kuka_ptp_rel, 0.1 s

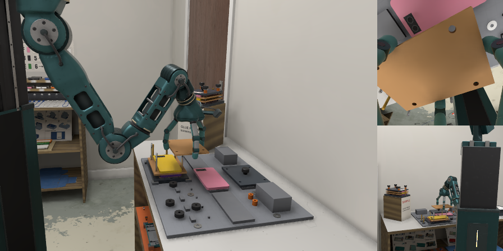R joints -25 21 125 22 -110 161, 416 201 123, 1 0 -100, -52 -86 0, 121, tips 0 -69 153, 57 33 154, -62 36 153. Torso joints 625. Base. Camera 567 -718 425, -16 96 -24, 98 17 3

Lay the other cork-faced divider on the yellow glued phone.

PTP_REL {A1 -3.04, A2 -1.19, A3 2.67, A4 -1.84, A5 -0.90, A6 2.10}
GRIP(106.4)
